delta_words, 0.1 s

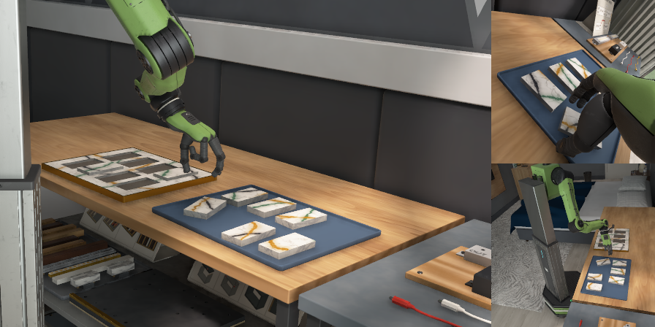R -80 436 1533, 9 100 1, 90 -7 -44, 63, tips 15 8 125, 23 86 126, 6 85 125, -10 40 66. Base. Camera 518, 1 26 96, 100 -5 0

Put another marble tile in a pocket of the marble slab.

R right 1 up 2 near 16 ccw 3 close 1t500500500i500500500m500501500r500500499 B500500500
